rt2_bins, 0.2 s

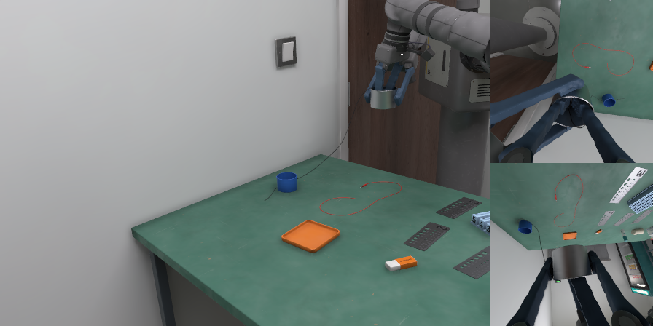R 343 224 257, 50 64 -59, -79 62 0, 70. L 346 217 246, 15 -19 -97, 79 62 0, 4. Camera 716 1444 535, 2 -94 -34, -100 0 -8

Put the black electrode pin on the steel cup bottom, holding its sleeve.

0 128 128 128 128 128 128 132 128 128 128 128 128 128 247
